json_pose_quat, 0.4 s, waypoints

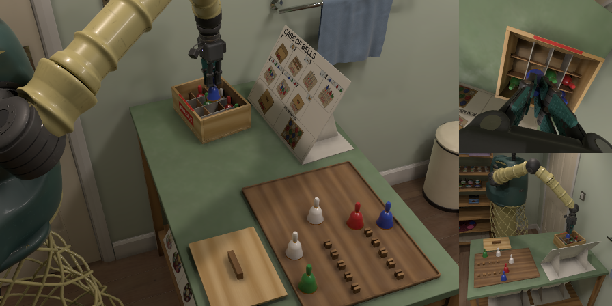R 810 107 175, 0 0 -100, 25 97 0, 8. Base. Camera -190 -1130 1125, 51 59 -62, 74 -67 -4
{"arm": {"position": [0.810, 0.107, 0.175], "rotation": [0.001, -0.127, -0.992, -0.001], "gripper": 0.008}, "base": [0.000, 0.000, 0.000]}

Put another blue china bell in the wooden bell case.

{"arm": {"position": [0.810, 0.107, 0.117], "rotation": [0.001, -0.132, -0.991, -0.001], "gripper": 0.006}}
